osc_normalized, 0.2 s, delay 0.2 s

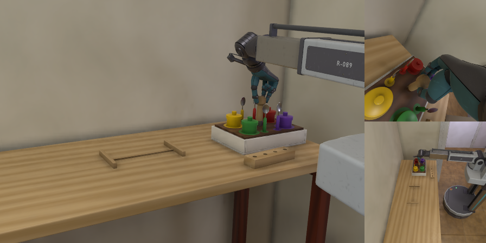R 769 -15 161, 1 1 -100, 38 -92 0, 30, tips 14 23 121, 24 68 123, 6 68 123, -8 28 64, -17 31 56. Base. Camera -521 706 464, 92 -30 -26, -31 -95 2

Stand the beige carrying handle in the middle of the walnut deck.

[-0.003, -0.001, -0.001, 0.008, 0.001, -0.558, 0.68, 0.000, 0.000, 0.000, 0.000, 0.000, 0.000, 0.000, 0.000, 0.000, 0.000, 0.000, 0.000, 0.000, 0.000, 0.000, 0.000, 0.000, 0.000]
